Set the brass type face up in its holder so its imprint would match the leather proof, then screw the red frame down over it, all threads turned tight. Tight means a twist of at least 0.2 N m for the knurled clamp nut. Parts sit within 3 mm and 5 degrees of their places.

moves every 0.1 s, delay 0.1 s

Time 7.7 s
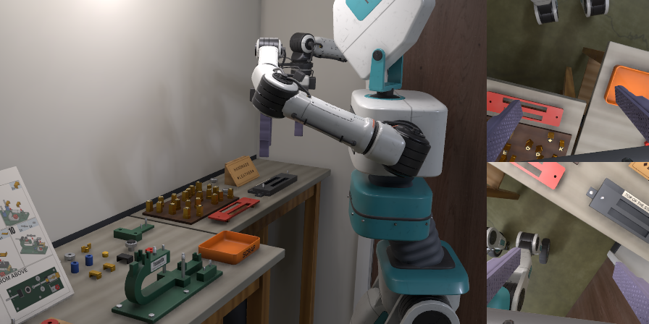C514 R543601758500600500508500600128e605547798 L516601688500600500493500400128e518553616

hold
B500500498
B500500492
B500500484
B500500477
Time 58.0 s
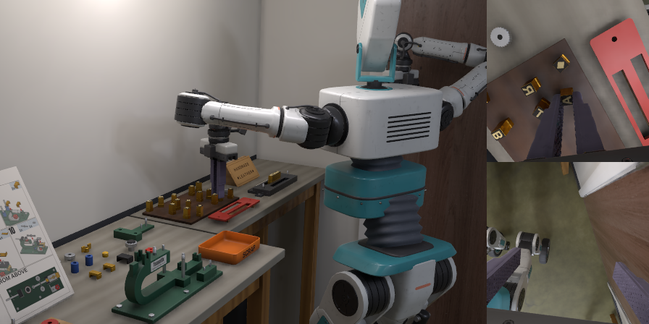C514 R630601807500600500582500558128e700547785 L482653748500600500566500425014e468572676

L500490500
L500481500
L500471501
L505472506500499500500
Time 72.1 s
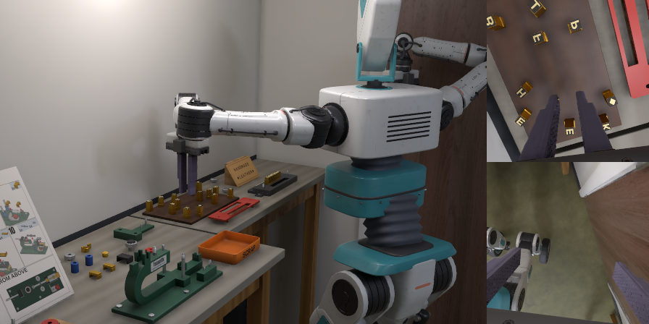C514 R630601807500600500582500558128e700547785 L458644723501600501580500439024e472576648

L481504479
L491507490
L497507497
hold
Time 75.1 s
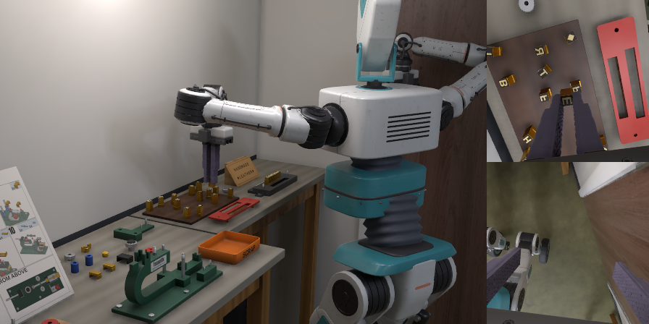C514 R630601807500600500582500558128e700547785 L479640745500600499583500445014e468568671

L543500546501496499500
L543500546501496499500
L543500546501497500500e518493555
L541500544501497500500e522494552
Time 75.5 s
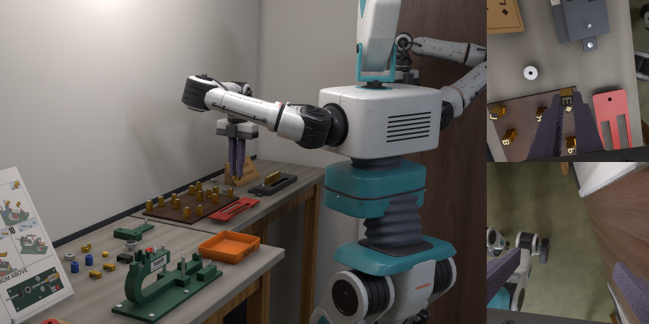C514 R630601807500600500582500558128e700547785 L498640766500600500586500450014e472564696

L538500541501497500500e524497547
L532501535501497500500
L524502526
L513506514501499499500
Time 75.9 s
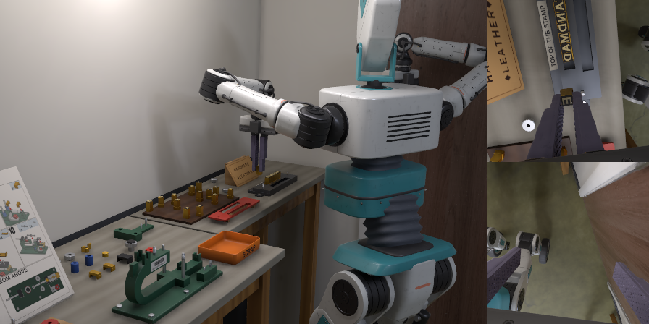C514 R630601807500600500582500558128e700547785 L514640782499600499588500453014e482562717

L504510505
L500513501
L500514500
L500513500
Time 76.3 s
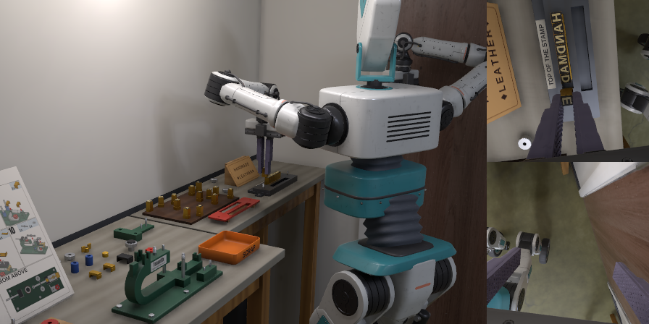C514 R630601807500600500582500558128e700547785 L519644788500600500589500455014e485565722

L500510500
L500506500
hold
hold
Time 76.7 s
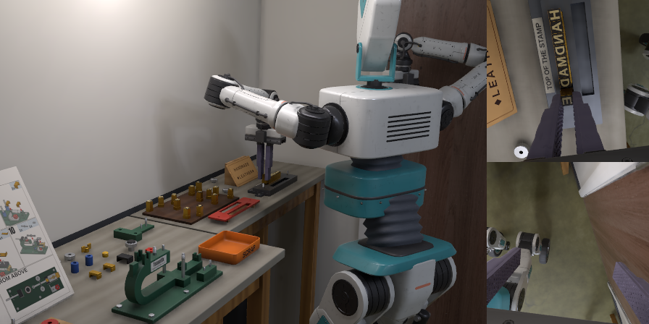C514 R630601807500600500582500558128e700547785 L519649788500600500589500455014e484567722

hold
L501500501
L502500503
L502500504
L502501503
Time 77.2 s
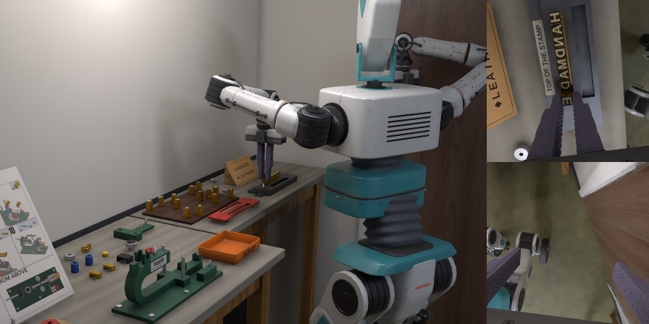C514 R630601807500600500582500558128e700547785 L519649788500600500589500455014e485567723

L501504502
L501507501
L500508501
L500507501
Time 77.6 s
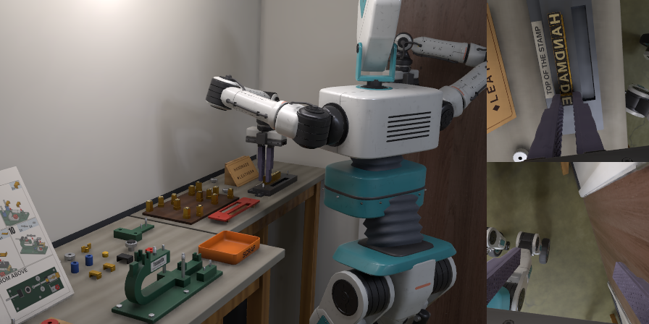C514 R630601806500600500582500558128e700547785 L519651789500600500589500455014e485568724

L500504501
hold
hold
L501500501500501500510
L501500501500501500505
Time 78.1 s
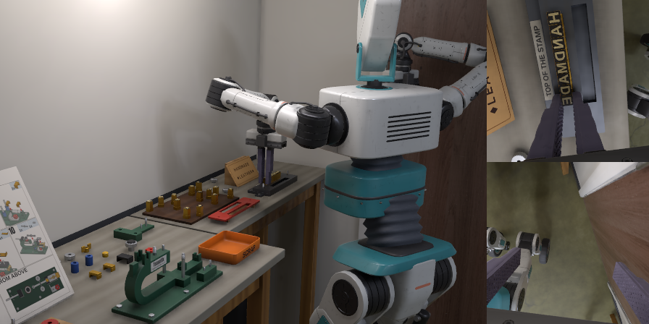C514 R630601806500600500582500558128e700547785 L519652789500600500589500455014e485569724

hold
hold
L500499500
L500492500
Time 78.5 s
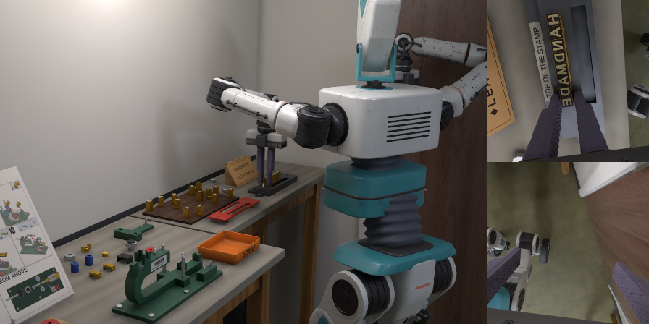C514 R630601807500600500582500558128e700547785 L520652789500600500589500454019e486569724

L499484499500500500505
L496479494500502500500
L492480487500507500500
L484488474500514500500
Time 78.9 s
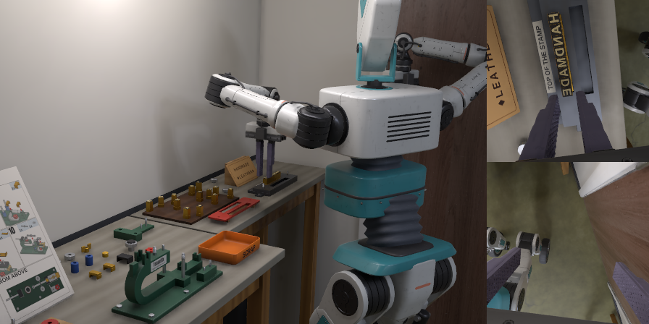C514 R630601807500600500582500558128e700547785 L518645787500600500587500451024e485566722

L476496461500521500500
L470500452500526500500e474499451
L468501447499528500500e476501445
L468501446499529500500e480505441
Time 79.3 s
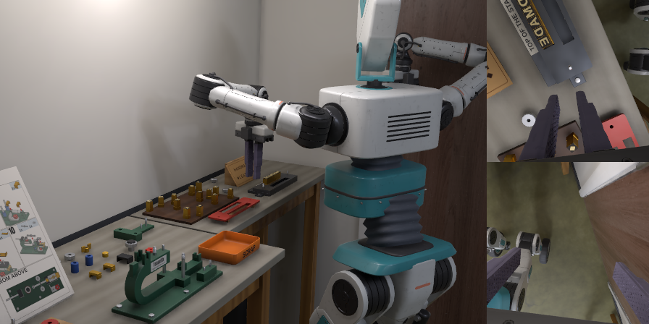C514 R630601807500600500582500558128e700547785 L507643769500600501566501425024e475565706

L467502446499529500500e485508439
L467501445499529500500e491510438
L467500446499529500500e496513435
L466501446499529501500e502516435
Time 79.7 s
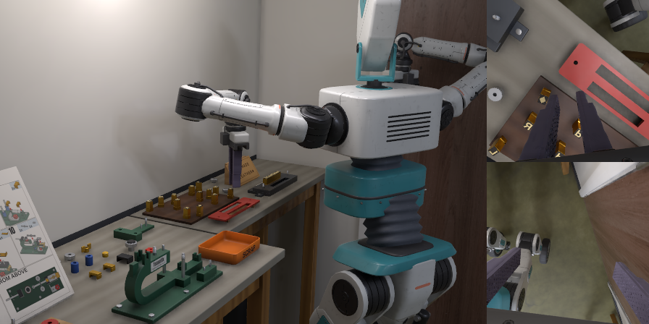C514 R630601807500600500582500558128e700547785 L493643745500600501527501404024e468568677

L467501446499529501500e509515439
L468501449499527501500
L471501453498525500500
L476501461498521500500
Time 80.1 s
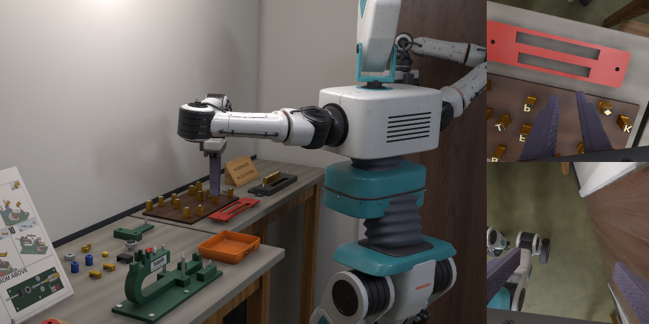C514 R630601806500600500582500558128e700548785 L479644722500600501484501401024e472576649

L482502471499515501500
L489506483499509501500
L495508493
L498506498
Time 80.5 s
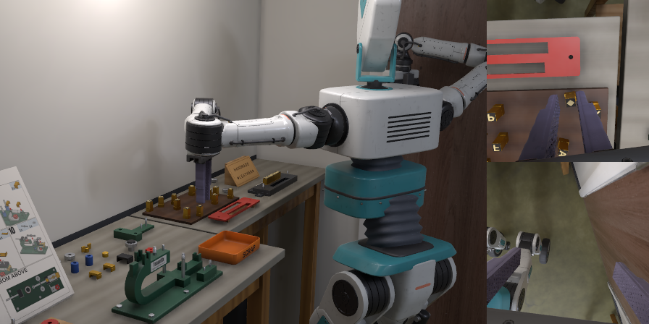C514 R630601806500600500582500558128e700547785 L473645711500600501465501406024e478581636

hold
L500500500500500500500
hold
L500501501
L499506501
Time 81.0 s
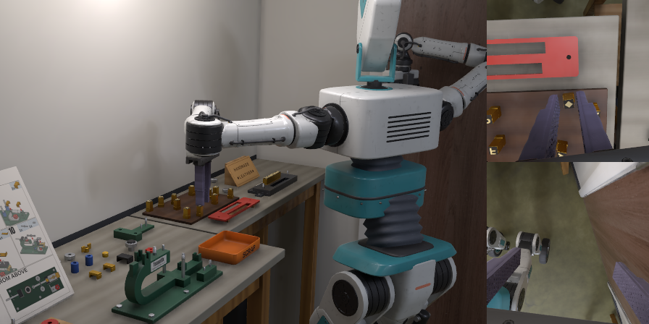C514 R630601807500600500582500558128e700547785 L472647711500600500464500407024e478581636

L499512500500499500500
L500514500
L500512500500499500476
L500507500
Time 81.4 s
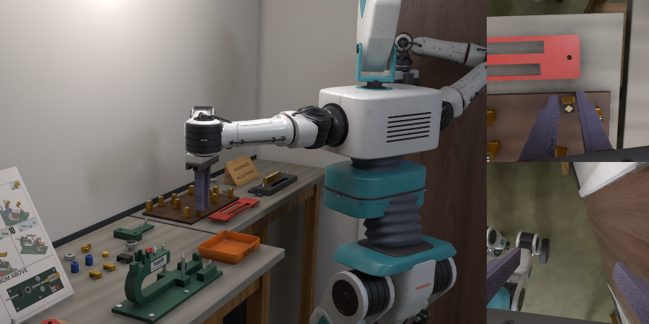C514 R630601807500600500582500558128e700547785 L472651711500600500465500406024e478581636

hold
hold
hold
hold
L500498500
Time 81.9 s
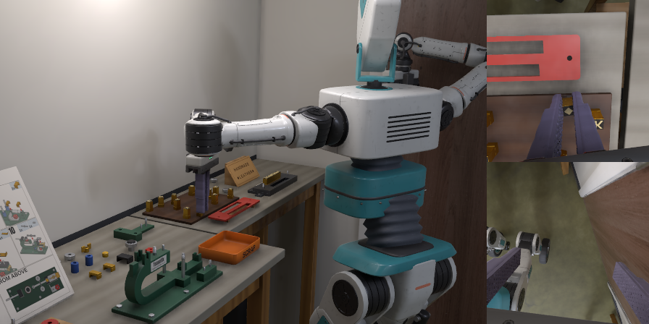C514 R630601807500600500582500558128e700547785 L472653711500600500466500406014e478582636

L500492500
L500484501
L501475501
L503470504500498500500
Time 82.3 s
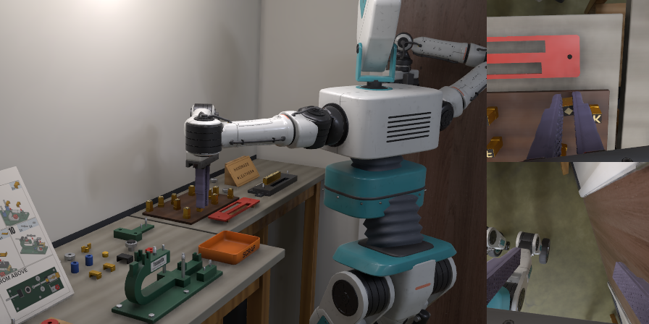C514 R630601807500600500582500558128e700547785 L472649711500600500466500406014e478581636

L510477514500492500500
L518489525499487499500
L526497537500481499500e485480538
L532500545500476500500e484478548
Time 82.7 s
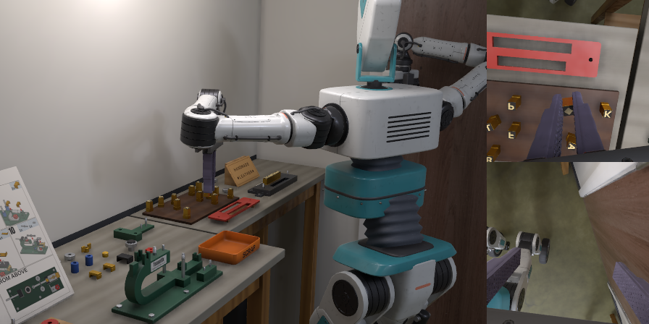C514 R630601806500600500582500558128e700547785 L478639720500600500480500402014e474578643

L535500548500473500500e487479557
L536501550501473500500
L536500550502473500500
L536500550502472499500
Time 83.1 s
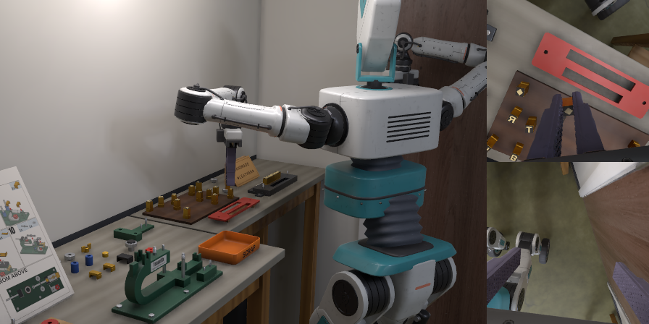C514 R630601807500600500582500558128e700547785 L493640741499600499520499402014e469568668

L536500550501472499500
L536500550501473500500
L535500550501473500500e519489558
L535500549501473500500
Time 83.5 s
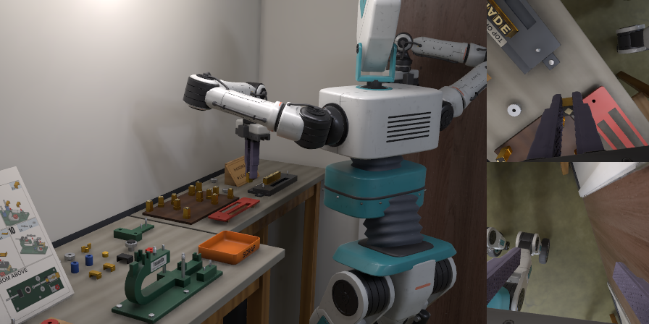C514 R630601807500600500582500558128e700547785 L510640763500600499559500419014e472564695

L533500547501475500500
L530501543501477500500
L523501534502481500500
L517502525502486500500
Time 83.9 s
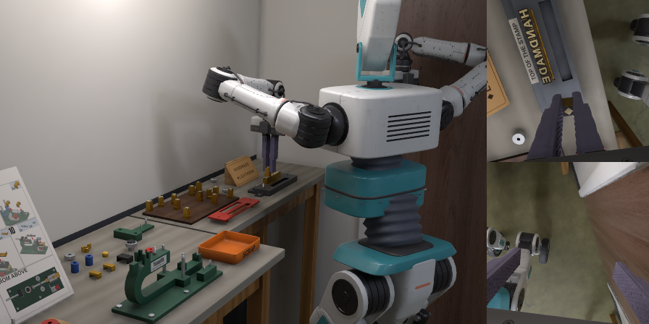C514 R630601807500600500582500558128e700547785 L523640781500600499582499443014e483561719

L508506514501493500500
L502510505500498500500
L500512501
L500513500
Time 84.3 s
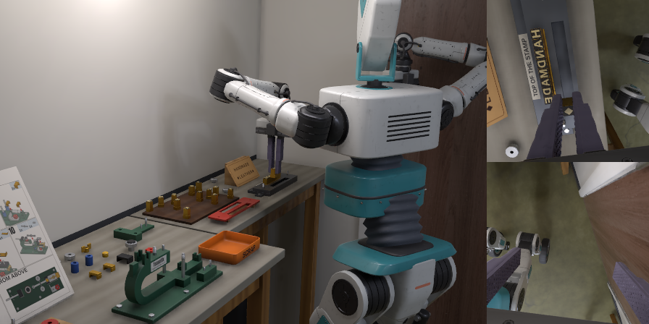C514 R630601807500600500582500558128e700547785 L527643788500600500589500454014e488563725

L500513500
L499511500
L500506500
L500502500
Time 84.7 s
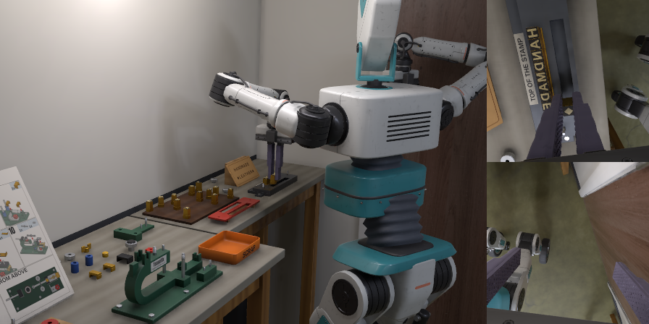C514 R630601807500600500582500558128e700547785 L527648788500600500589500454014e488566726

hold
hold
L500500500500499500500
L500501500
L500505500
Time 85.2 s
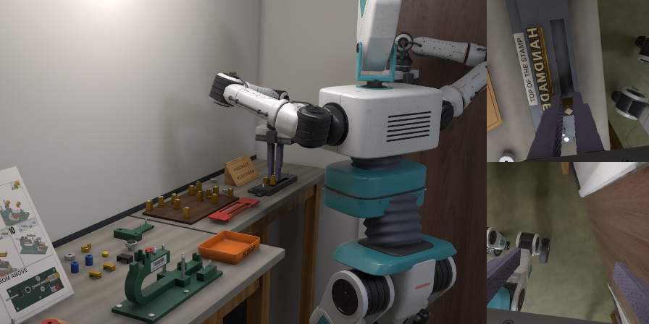C514 R630601807500600500582500558128e700547785 L527649788500600500589500455014e488566726

L500508499
L499508498501500499500
L498507497
L499503498500500500500
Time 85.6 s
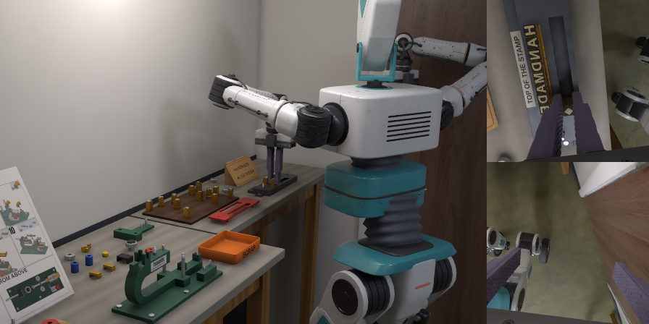C514 R630601807500600500582500558128e700547785 L527652787501600501589500455014e487567726

hold
hold
L500501500500500500510
L500501500500500500505
hold
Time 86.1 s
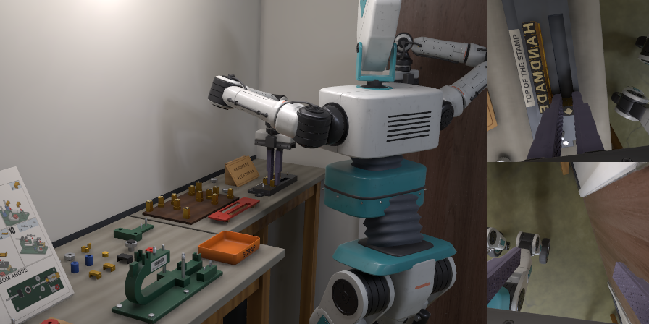C514 R630601807500600500582500558128e700547785 L527652787500600500589500455014e487568725

hold
hold
hold
L500496500e501494499
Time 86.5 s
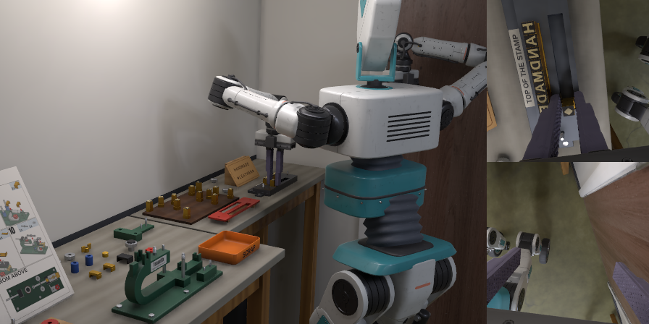C514 R630601807500600500582500558128e700547785 L527652787500600500589500455019e487568725

L500488500
L498481499500497500505
L496478497500492500500
L490482495500482500500
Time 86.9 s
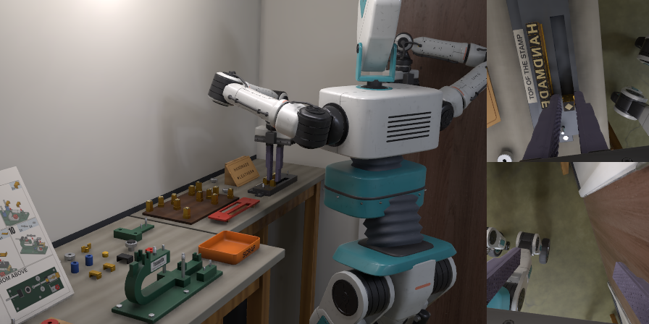C514 R630601807500600500582500558128e700547785 L526648787500600500590500456019e487565724

L482492490500468500500
L476499487500456500500
L473501485500450500500
L471500484500448500500e489491478
